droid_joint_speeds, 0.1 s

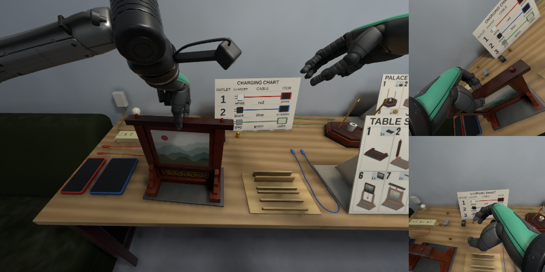R joints 66 68 -15 118 84 -83 68, 488 -236 1180, 16 61 -77, 97 -25 1, 42, tips 15 18 125, 24 76 126, 6 76 125, -10 41 66, -22 39 59. L joints 113 39 -78 119 70 -95 71, 468 59 1080, 4 6 -100, -100 8 -4, 24, tips 16 -25 125, 24 -64 126, 6 -64 126, -10 -43 56, -22 -42 51. Torso joints 216. Base. Head 0 30. Camera 161 0 1276, 78 0 -63, 0 -100 0

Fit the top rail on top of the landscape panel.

[-0.04, -0.11, -0.13, -0.07, -0.14, 0.07, -0.16, 0.52, 0.000, 0.000, 0.000, 0.000, 0.000, 0.000, 0.000, 0.000, 0.000, 0.000, 0.000, 0.000, 0.000, 0.000, 0.000, 0.11, -0.06, 0.12, -0.13, 0.15, -0.11, -0.09, 0.73, 0.002, 0.011, 0.001, 0.001, -0.015, 0.002, 0.000, 0.000, 0.000, 0.000, 0.000, 0.000, 0.000, 0.000, 0.000, 0.000, 0.000, 0.000, 0.00, 0.00, 0.00]
